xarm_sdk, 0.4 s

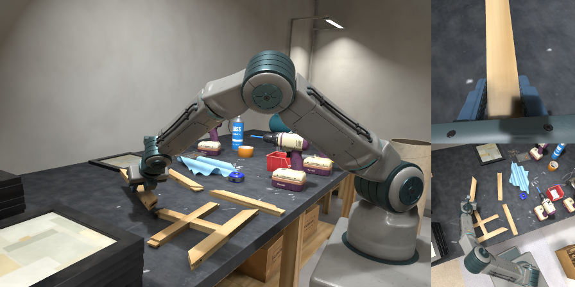R 723 121 70, 64 -36 -67, -50 -87 0, 38. Base. Camera 60 787 402, 50 -84 -20, -86 -52 3
arm.set_servo_cartesian([723.0, 121.2, 70.4, -179.6, -47.7, -30.1])
arm.set_gripper_position(292)
base.move(0.0, 0.0, 0.0)

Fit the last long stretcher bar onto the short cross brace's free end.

arm.set_servo_cartesian([712.7, 134.2, 71.3, -179.5, -47.5, -47.9])
arm.set_gripper_position(214)
